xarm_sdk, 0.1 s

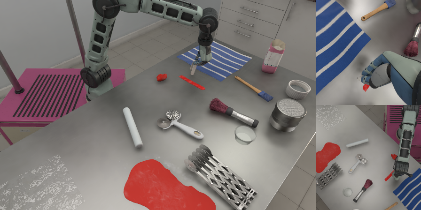R 812 -189 87, -43 42 -80, 57 -56 -60, 0, tips 13 31 104, 18 42 105, 4 40 106, -11 38 102, -23 40 91. Camera 626 -1106 697, -1 71 -71, 100 1 0
arm.set_servo_cartesian([811.8, -188.5, 87.3, -143.0, 0.1, 45.5])
arm.set_gripper_position(0)
arm.move_thumb(13.0, 30.7, 104.0)
arm.move_index(18.0, 42.0, 105.3)
arm.move_middle(3.6, 39.6, 105.6)
arm.move_ring(-10.7, 38.5, 102.0)
arm.move_little(-22.8, 40.2, 91.3)

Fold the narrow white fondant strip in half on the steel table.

arm.set_servo_cartesian([811.8, -188.7, 86.9, -143.0, 0.1, 45.4])
arm.move_thumb(13.3, 37.7, 101.8)
arm.move_index(16.8, 37.6, 104.3)
arm.move_middle(3.8, 36.9, 104.3)
arm.move_ring(-10.6, 38.6, 101.7)
arm.move_little(-22.7, 40.2, 91.3)
